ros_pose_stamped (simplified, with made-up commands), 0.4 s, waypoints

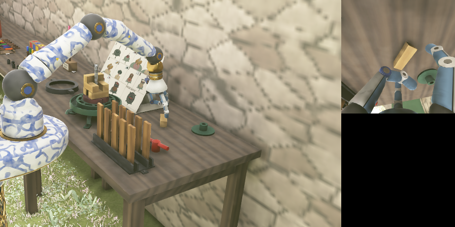R 668 32 65, 10 -8 -99, 79 -60 13, 100, tips 0 28 101, 63 36 146, -63 37 147. Base. Camera -350 -1331 764, 58 72 -39, 80 -60 8
pose: {position: {x: 0.6678, y: 0.0321, z: 0.0649}, orientation: {x: 0.893, y: 0.446, z: 0.028, w: 0.059}}
gripper: {position: 0.0999}
thumb: {thumb_x: 0.0000, thumb_y: 0.0282, thumb_z: 0.1008}
index: {index_x: 0.0628, index_y: 0.0364, index_z: 0.1464}
middle: {middle_x: -0.0633, middle_y: 0.0366, middle_z: 0.1466}
base: {forward: 0.0000, left: 0.0000, turn_left: 0.000}

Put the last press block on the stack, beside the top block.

pose: {position: {x: 0.6671, y: 0.0336, z: 0.0173}, orientation: {x: 0.888, y: 0.454, z: 0.029, w: 0.063}}
gripper: {position: 0.0990}
thumb: {thumb_x: 0.0000, thumb_y: 0.0271, thumb_z: 0.0993}
index: {index_x: 0.0629, index_y: 0.0363, index_z: 0.1463}
middle: {middle_x: -0.0630, middle_y: 0.0364, middle_z: 0.1467}
base: {forward: 0.0000, left: 0.0001, turn_left: 0.000}
